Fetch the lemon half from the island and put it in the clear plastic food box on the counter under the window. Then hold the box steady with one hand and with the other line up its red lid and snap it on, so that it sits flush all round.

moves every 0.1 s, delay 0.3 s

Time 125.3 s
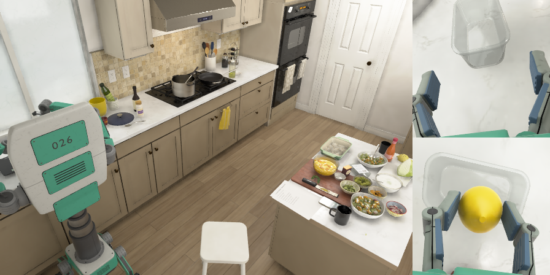C532 R201780720468594509528500596051e301744706 L189791692526542587596500471101e170740564

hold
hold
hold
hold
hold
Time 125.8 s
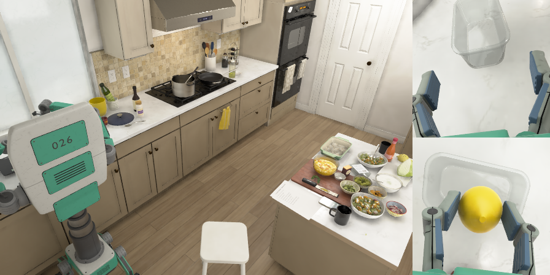C532 R201780720468594509528500596051e301744706 L189791692526542587596500471101e170740564

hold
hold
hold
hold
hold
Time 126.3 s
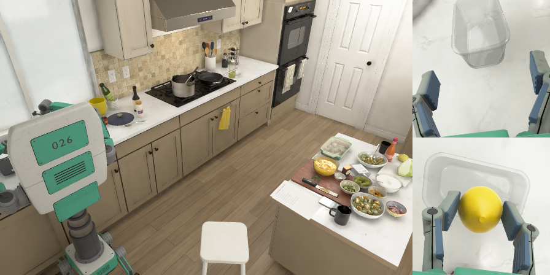C532 R201780720468594509528500596051e301744706 L189791692526542587596500471101e170740564

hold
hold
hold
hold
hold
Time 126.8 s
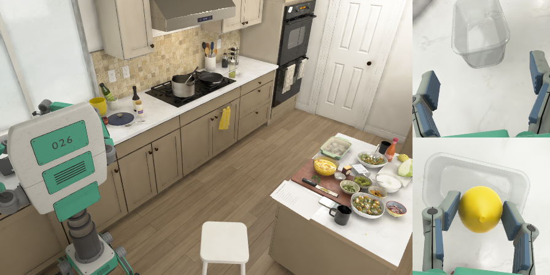C532 R201780720468594509528500596051e301744706 L189791692526542587596500471101e170740564

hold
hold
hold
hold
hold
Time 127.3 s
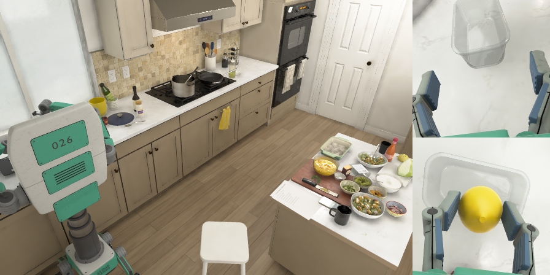C532 R201780720468594509528500596051e301744706 L189791692526542587596500471101e170740564

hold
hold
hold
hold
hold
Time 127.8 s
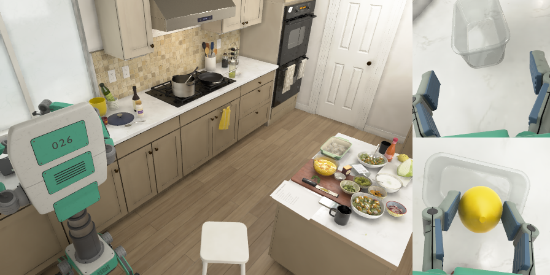C532 R201780720468594509528500596051e301744706 L189791692526542587596500471101e170740564

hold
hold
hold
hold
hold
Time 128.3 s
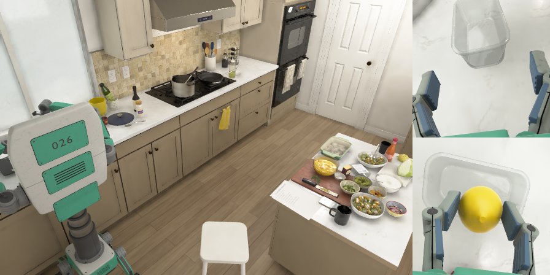C532 R201780720468594509528500596051e301744706 L189791692526542587596500471101e170740564

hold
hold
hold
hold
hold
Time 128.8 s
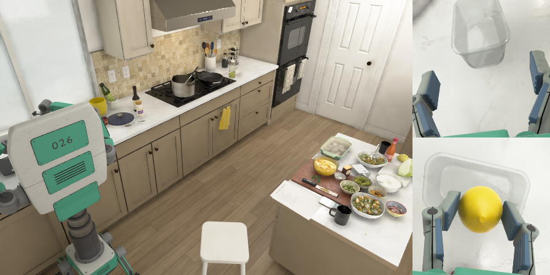C532 R201780720468594509528500596051e301744706 L189791692526542587596500471101e170740564

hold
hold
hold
R497518500 L505510510500499500500
R494538501 L509522522
